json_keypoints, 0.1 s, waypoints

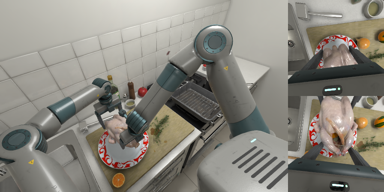R 475 53 152, 32 4 -95, 14 -99 0, 105. L 644 97 154, 0 0 -100, 17 -99 0, 110. Base. Camera 111 161 788, 66 -35 -67, -50 -86 -4
{"right": {"points": [435.9, 48.5, 265.3, 466.2, 115.4, 151.6, 483.4, -8.6, 152.1]}, "left": {"points": [644.3, 96.7, 274.1, 655.7, 32.5, 154.2, 633.3, 160.6, 154.1]}, "base": [0.0, 0.0, 0.000]}

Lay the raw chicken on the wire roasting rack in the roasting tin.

{"right": {"points": [436.1, 47.6, 290.8, 467.5, 112.1, 178.3, 485.6, -3.3, 177.8]}, "left": {"points": [643.3, 96.1, 299.3, 652.5, 35.8, 179.5, 633.6, 155.4, 179.0]}, "base": [-0.2, -0.2, 0.000]}
